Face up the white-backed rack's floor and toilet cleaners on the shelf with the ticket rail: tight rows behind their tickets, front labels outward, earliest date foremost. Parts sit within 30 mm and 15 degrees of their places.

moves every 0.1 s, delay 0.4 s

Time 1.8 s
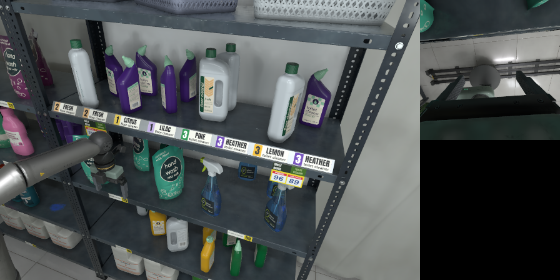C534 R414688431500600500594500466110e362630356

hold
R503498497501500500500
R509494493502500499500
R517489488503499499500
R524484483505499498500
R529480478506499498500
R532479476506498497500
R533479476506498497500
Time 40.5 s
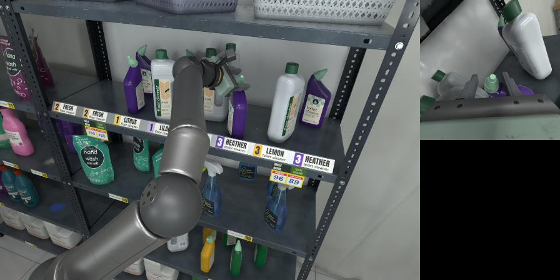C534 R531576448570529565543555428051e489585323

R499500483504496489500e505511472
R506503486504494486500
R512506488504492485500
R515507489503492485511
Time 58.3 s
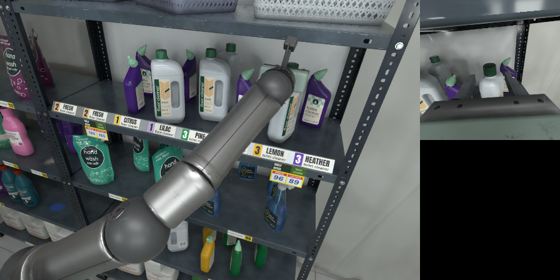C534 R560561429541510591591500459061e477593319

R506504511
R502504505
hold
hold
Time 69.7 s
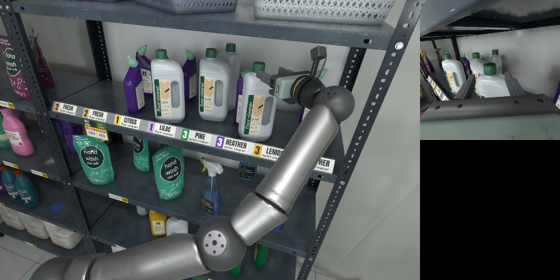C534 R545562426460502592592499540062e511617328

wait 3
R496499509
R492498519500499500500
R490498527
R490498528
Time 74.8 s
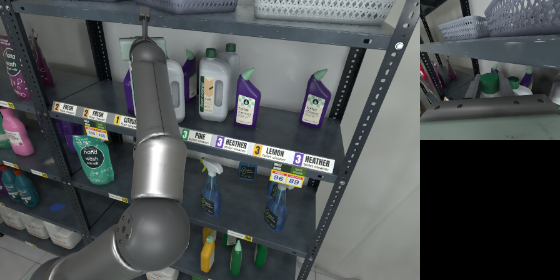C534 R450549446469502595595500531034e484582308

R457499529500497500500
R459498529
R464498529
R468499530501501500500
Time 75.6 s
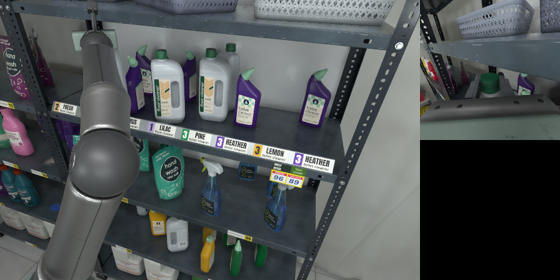C534 R411549466462502592592500538034e463567328

R492514516503509501500
R493512509502510501500
R497508504501510501500
R497503501502508500500
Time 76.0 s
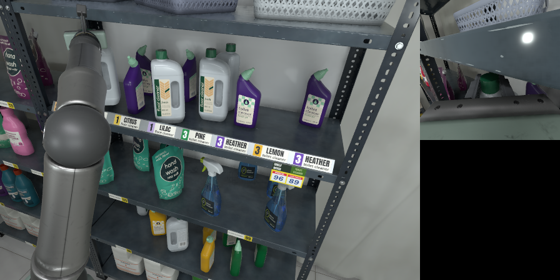C534 R401552479466498594594499534034e449563338

R498502501502507500500
R498502503501507500500
R494503505499508501500
R492502508499509501500
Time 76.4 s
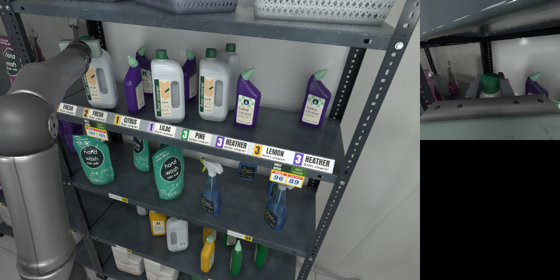C534 R397558484479494598598500521034e428559338

R489501512498510500500
R485500519497512500500
R479499526496511500500
R474499536496508500500
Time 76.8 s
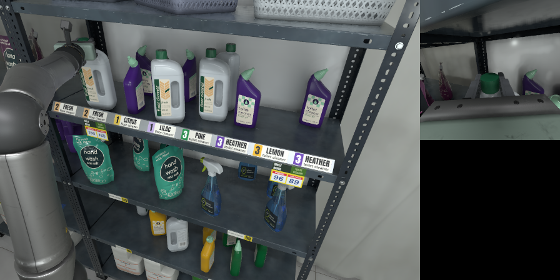C534 R395559486490493599600500510034e425560340

R474498540497505499500
R476498539
R481497532
R487499523501499500500
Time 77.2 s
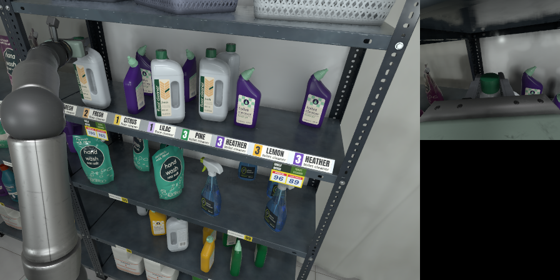C534 R388560494507499600600501493034e426563355

R494500513
R499501504
R501501500
R501500499
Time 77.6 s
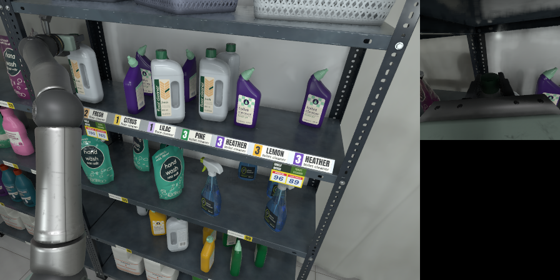C534 R377561511512502599599500488034e420575379

R501500499
hold
hold
R500498500
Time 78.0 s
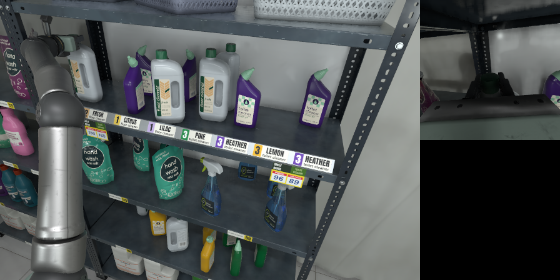C534 R375563515511502599599500489034e419578383

hold
hold
hold
hold
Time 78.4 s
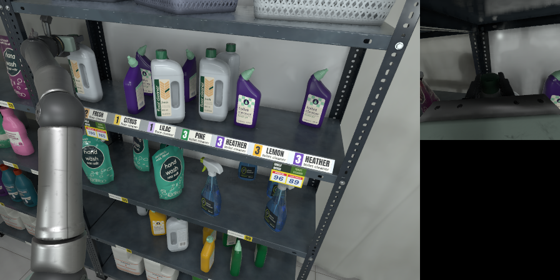C534 R375563514511501599599500489034e419577383

hold
hold
hold
hold
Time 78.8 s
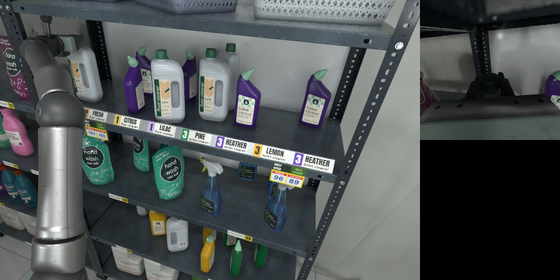C534 R375563515511502599599500489034e419578383

R500500499500500500522
hold
hold
hold
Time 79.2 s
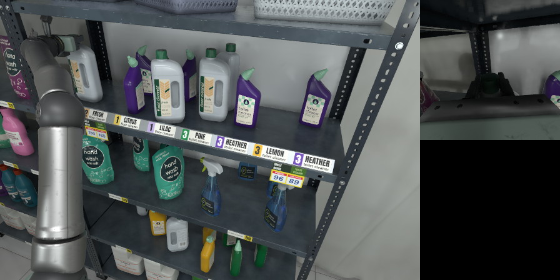C534 R375563515511502599599500489034e419578383

R500500501
R500498501
R499498496
R498499489
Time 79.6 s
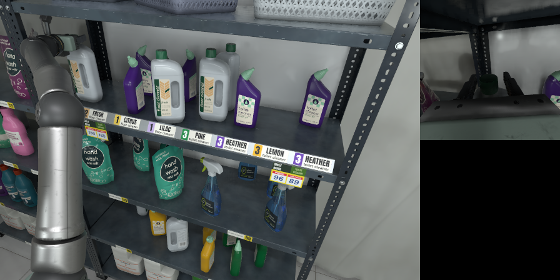C534 R375562514511502599599500489056e419577383

R498499482
R496500478
R499499475
R507497474500501501500
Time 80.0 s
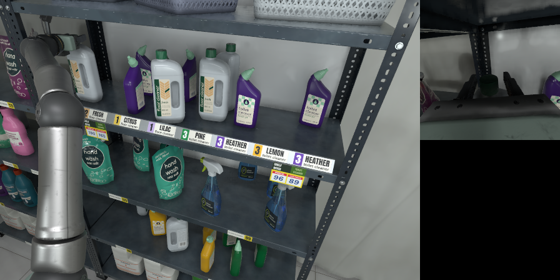C534 R375562514511502599599500489056e419577382

R520494476501503502506
R532493479501506502500
R542492483502508502500
R548491486503509502500
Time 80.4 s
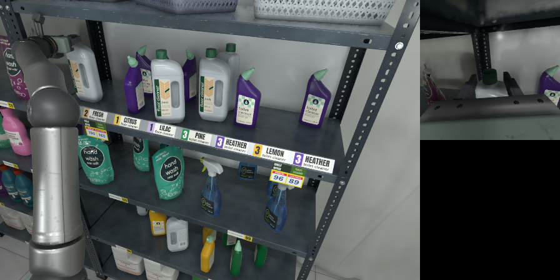C534 R374562504511502599599500489056e421571374

R551491488503510503500
R551491488503510503500
R550491489503510502500
R548492489503510501500
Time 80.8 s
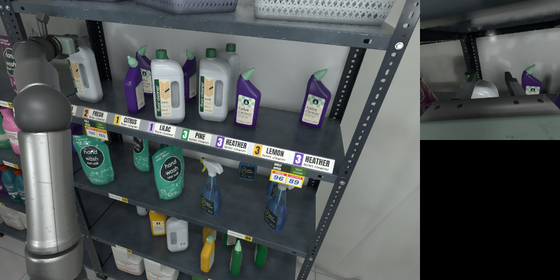C534 R387559495519500598598503481062e424565361

R540493490503508501500
R529495493503506501500
R517497496502504501500
R507499499
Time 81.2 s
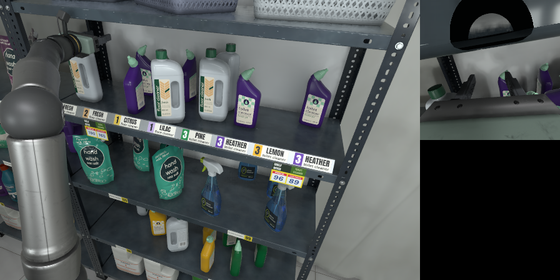C534 R411555491534496594594508467062e425562352

hold
hold
hold
B500497500
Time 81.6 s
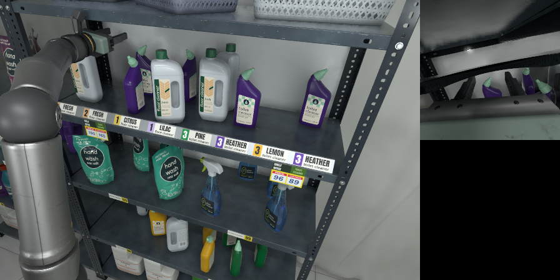C534 R424552488543493590590512458062e426561349

B500489500
B500478500
B500466500
B500456500
B500449500
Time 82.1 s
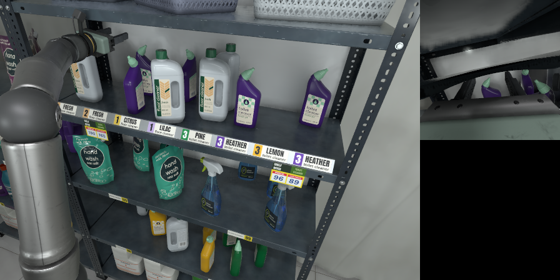C534 R425552488543493590590512458062e426561348

B500443500
B500439500
B500437500
B500437499
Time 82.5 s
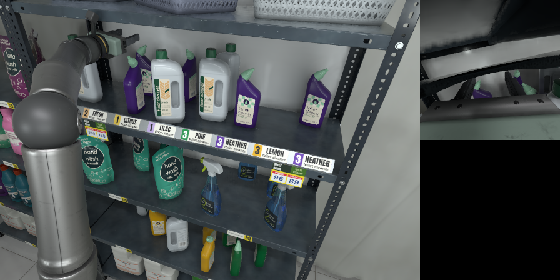C534 R438552483543493590590512458062e439561344

B500440499
B500445500
B500452500
B500460500
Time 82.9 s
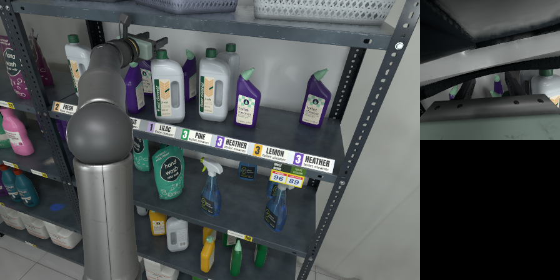C534 R464552474543493590590512458062e465561335

B500470500
B500481500
B500492500
hold
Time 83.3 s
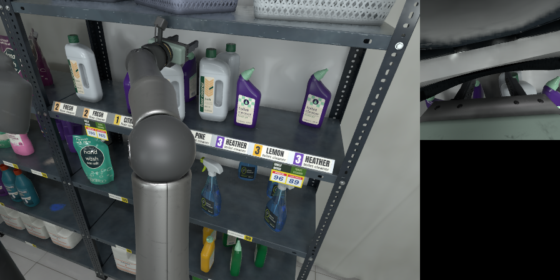C534 R488552466543493590590512458062e489561327

hold
R509501500500501502500 B500499500
R520503500500503504500
R533505499500505506500
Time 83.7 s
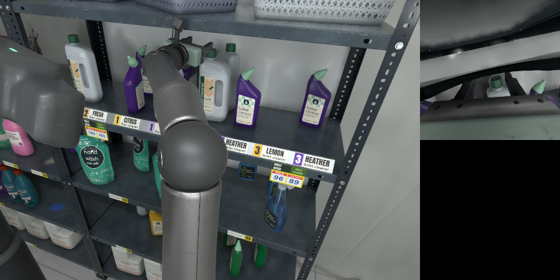C534 R497552463543493590590512458062e498561324

R541507499500506507500
R546507499500507508500
R548508499499507509500
R548510499499506509500
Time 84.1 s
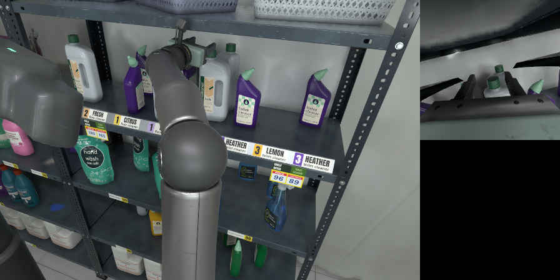C534 R501553463545494589589514456062e498561324

R550511498500506509500
R549512499500506509500
R549512499500506509500
R549511497501506509500
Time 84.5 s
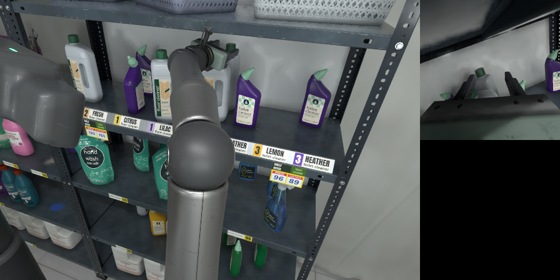C534 R520556463554501584581524447062e501562324

R549512496501506509500
R548512496500505509500
R548513497500504509500
R548512495500504509500
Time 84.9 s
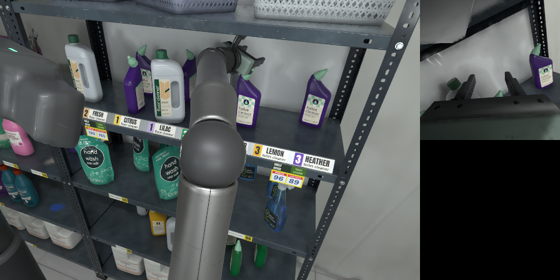C534 R543561464561510579572535440062e506563327

R548512494500504508500
R546512494501504508500
R542511494501503507500
R532509495500502505500
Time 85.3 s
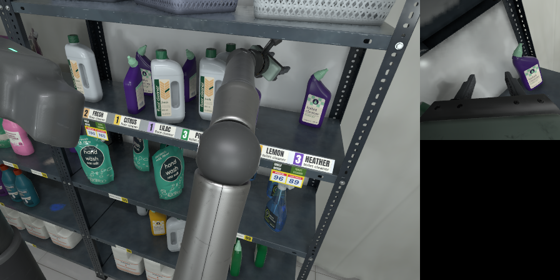C534 R565567463565519574561545435062e512565330

R521506496500502504500
R510502499
hold
hold
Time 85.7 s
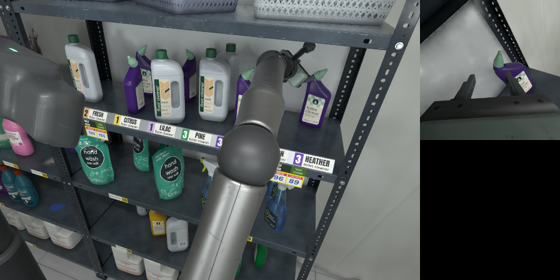C534 R585572461566527570552552432062e521568334

hold
R507502505
R515503512
R521506518
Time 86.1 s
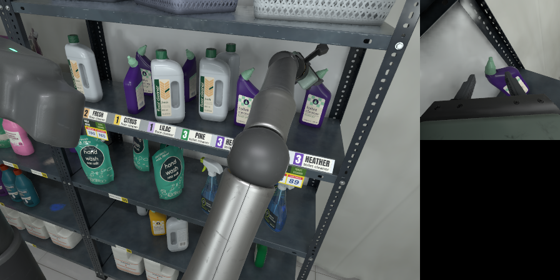C534 R591573460566529569549554431062e524570335

R522507519
R519508517
R513508515
R506505510
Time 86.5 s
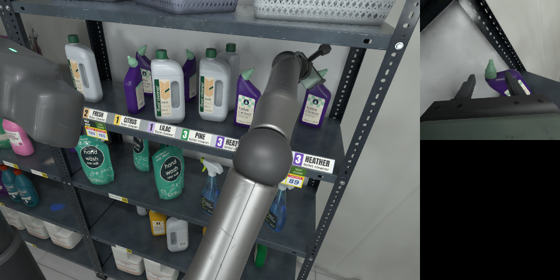C534 R595574464566529569549553431062e527572338

R502503505
hold
R500501500
hold
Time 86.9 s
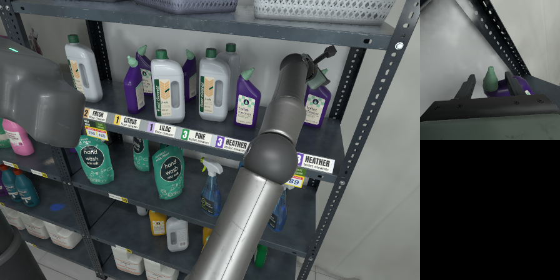C534 R602578471566529569549554431062e533580347

R500500500500500500460
R500500500500500500460
R500500500500500500460
R500500500500500500470
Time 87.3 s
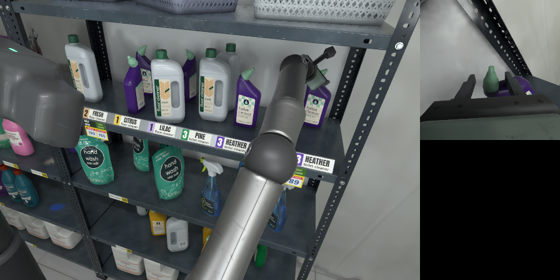C534 R603578472566529569549554431062e534581348

R500499500
R500494500
R500489500
R499490499
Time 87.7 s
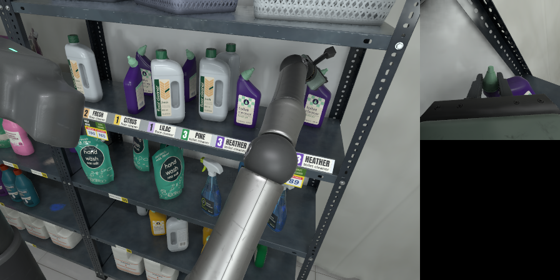C534 R603578472566529569549554431029e534581348

R499495499
R499496499
hold
hold
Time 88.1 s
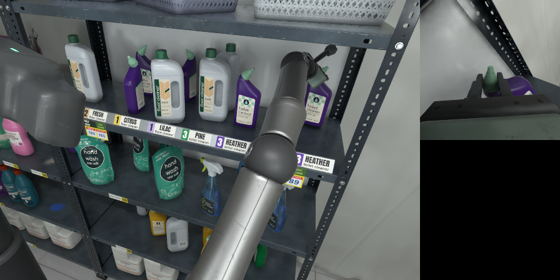C534 R603576472566530569548554431029e534582349

hold
hold
R494499494
R486499488
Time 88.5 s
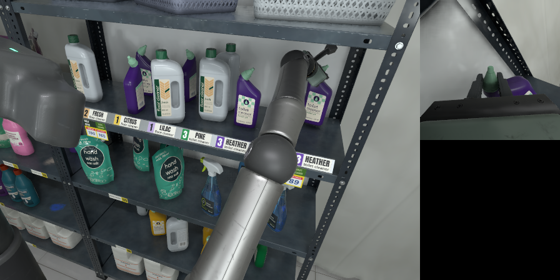C534 R602576472566529569548554431029e534581349

R476497479500499499500
R469498473501498499500
R463499469503496497500
R463500468505494495500
R469500473506492495500
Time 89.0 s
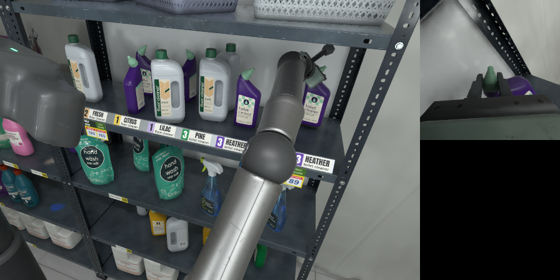C534 R598575469566529569549554431029e532578345

R477500480506490495500
R485500487505490496500
R489501491502491498500
R492501493501492500500
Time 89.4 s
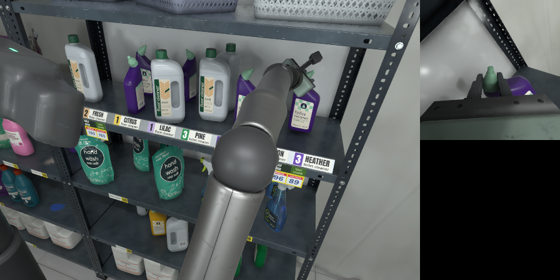C534 R583575455562520576557555439029e517565327

R493500494500492500500
R494499495499492499500
R495498496499493499500
R495497496499493500500
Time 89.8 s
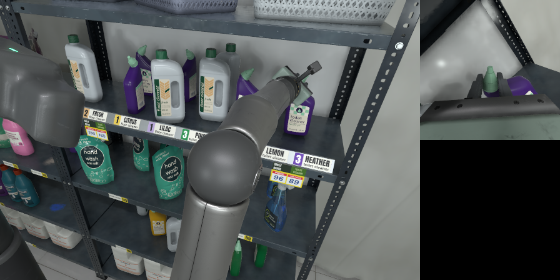C534 R577576449550514585567556451029e509561318

R493497495498489501500
R491496493497486501500e531506477
R491495491496484501500e532508477
R488496492495483500500e530509482
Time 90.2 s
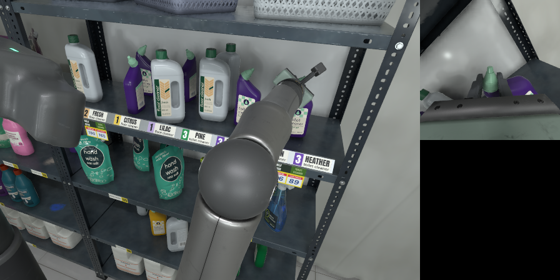C534 R574577446541516590572555458029e513561312

R486497493495483500500e529511485
R486498492495482500500e529512488
R486498492497482500500e530514490
R485499493499481500500e530515493
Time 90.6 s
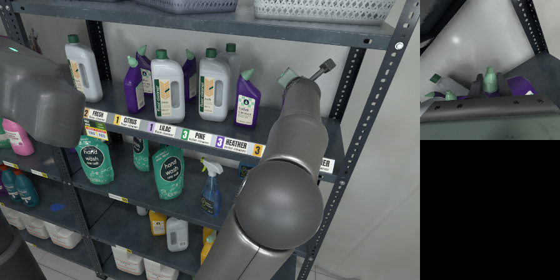C534 R570576443520523595578555471029e524563304

R484499493499481500500e530516496
R483499494500482500500e529517499
R485499494500483500500e526516501
R486500494500484500500e523515504
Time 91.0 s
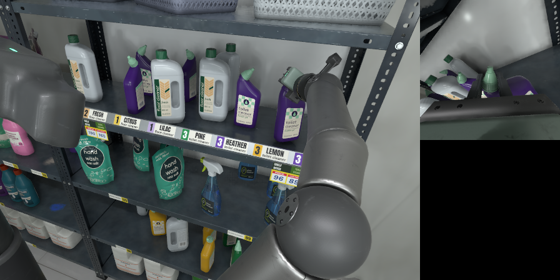C534 R564576439494529596584553489029e537568298

R489501496501487500500e517512504
R492503497501491500500
R496505498
R499505499500499500500
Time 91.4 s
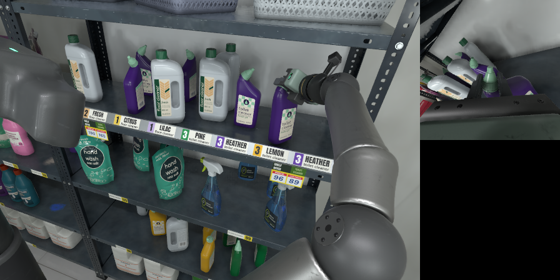C534 R557576436468530590584553512029e549575298

R499503500
R500502500
hold
hold
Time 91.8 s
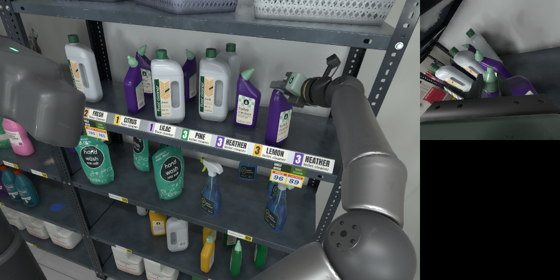C534 R555578435459529586582553521029e554579299

hold
R500499500
hold
hold
